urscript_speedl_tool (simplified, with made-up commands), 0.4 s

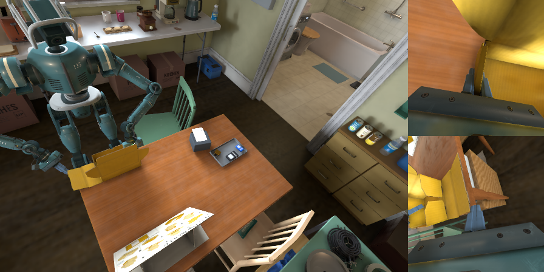R -606 1127 590, 65 73 -19, -72 53 -45, 0. L -242 1123 716, 27 87 -41, -84 1 -54, 9. Base. Camera 1147, 12 76 64, 99 -16 0

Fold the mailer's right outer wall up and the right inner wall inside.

right: speedl(in_tool([0.128, -0.043, 0.039, 0.01, -0.01, -0.01]), a=5)
right: rq_move(220)
left: speedl(in_tool([0.000, 0.000, 0.000, 0.00, 0.00, 0.00]), a=5)
left: rq_move(255)
set_base([0.000, 0.000, 0.000])
